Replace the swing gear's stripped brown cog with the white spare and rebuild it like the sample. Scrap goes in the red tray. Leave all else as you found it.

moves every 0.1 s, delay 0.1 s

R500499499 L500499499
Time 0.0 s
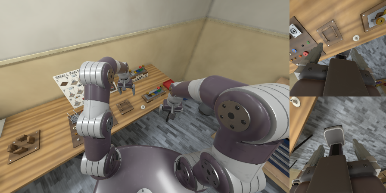C550 R536635323500600499600500490094e545535270 L466640376500600501600500490094e459551315

R500497499 L500497499
R500492499e500493501 L500492499e500493500
R500485499e500484501 L500484499e500485501
R500478499e500479501 L500477499e500479500
R500474499e500478498 L500473499e500478499
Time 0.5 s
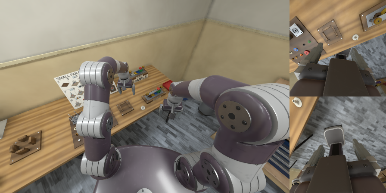C550 R536635323500600499600500490094e545536270 L466640376500600501600500490094e459552315

R500474499e500478498 L500474499e500478499
R500477499e500479500 L500477499e500479500
R500479499e500479501 L500479499e500480501
R500479499e500479500 L500479499e500480500
R500480499e500479501 L500479499e500480500
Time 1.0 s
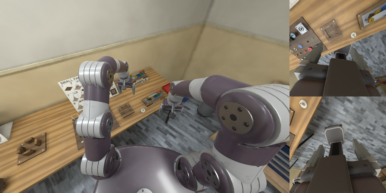C550 R536634323500600499600500490094e546536269 L466639376500600501600500490094e459551315

R500480499e500480501 L500479499e500480501
R500479498e500480500 L500479499e500480501
R500478499e500479500 L500479499e500480500
R500482499e500480502 L500482498e500481501
R500488499e499483505 L500488499e500484502
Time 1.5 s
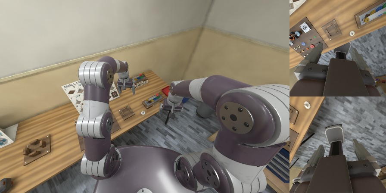C550 R536634323500600499600500490094e546536269 L466639376500600501600500490094e459551315

L500495499
hold
hold
hold
hold
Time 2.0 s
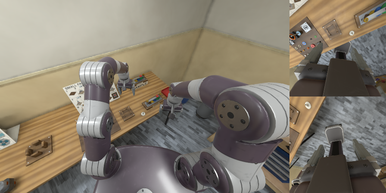C550 R536636323500600499600500490094e545535270 L466641376500600500600500490094e459551315

B501499501
B504494509
B511486521
B518477534
B525470546
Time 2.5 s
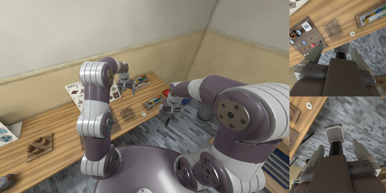C550 R537635324501600499600499490094e547535271 L466640376500600501600500490094e461551316

B531463556
B537457565
R501500501 B539454571
B542452575
B543451577
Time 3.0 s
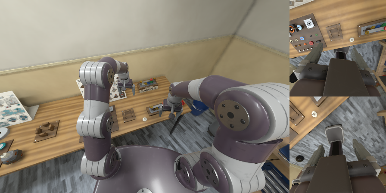C550 R536635324500600499600500490094e543535268 L466640376500600501600500490094e458551315

L500499500 B542452576
B540454572
B537457565
B533462559
B526468550
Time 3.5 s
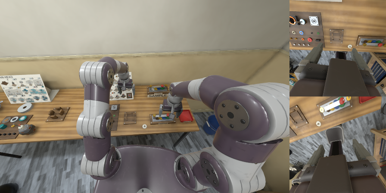C550 R536636323500600499600500490094e543535268 L466640376500600500600500490094e458551314

B520475538
B513484524
B506493511
hold
hold
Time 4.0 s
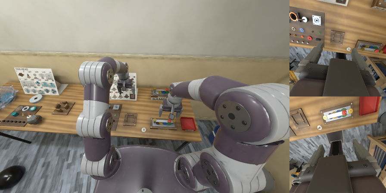C550 R536636323500600499600500490094e544535269 L465640375500600500600500490094e458550314

hold
hold
hold
hold
hold
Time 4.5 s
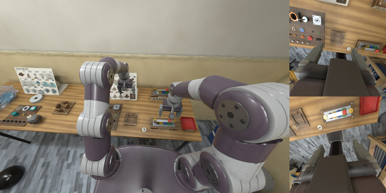C550 R536636323500600499600500490094e545535270 L466640376500600500600500490094e459551315

hold
R505509505500484500460 L495499499500499500500
R512521512500468500460 L490500500500498500500
R518532518500462500460 L487500501500496500500
R521540522501462500486 L485499501500496500500
